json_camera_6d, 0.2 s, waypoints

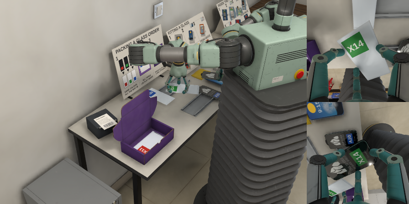R 385 -145 1807, 0 80 59, 23 58 -78, 73, tips 0 -44 146, 37 19 147, -41 24 147. L 129 -73 1763, 2 80 60, 16 -59 79, 79, tips 0 57 147, 35 -25 146, -34 -25 146. Base. Camera 1134, 0 -80 -60
{"right": {"position": [0.385, -0.145, 1.807], "rotation": [0.973, -0.135, 0.188, 0.232, 0.578, -0.783], "gripper": 0.073, "thumb": [0.000, -0.044, 0.146], "index": [0.037, 0.019, 0.147], "middle": [-0.041, 0.024, 0.147]}, "left": {"position": [0.129, -0.073, 1.763], "rotation": [-0.986, -0.086, 0.140, 0.164, -0.592, 0.789], "gripper": 0.079, "thumb": [0.000, 0.057, 0.147], "index": [0.035, -0.025, 0.146], "middle": [-0.034, -0.025, 0.146]}, "base": [0.000, 0.000, 0.000]}

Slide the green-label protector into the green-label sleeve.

{"right": {"position": [0.394, -0.173, 1.792], "rotation": [0.918, -0.241, 0.316, 0.397, 0.542, -0.741], "gripper": 0.058, "thumb": [0.000, -0.036, 0.145], "index": [0.026, 0.015, 0.145], "middle": [-0.029, 0.017, 0.145]}, "left": {"position": [0.132, -0.121, 1.764], "rotation": [-0.995, 0.071, -0.069, -0.097, -0.596, 0.797], "gripper": 0.064, "thumb": [0.000, 0.045, 0.146], "index": [0.030, -0.017, 0.145], "middle": [-0.029, -0.017, 0.145]}, "base": [0.000, 0.000, 0.000]}
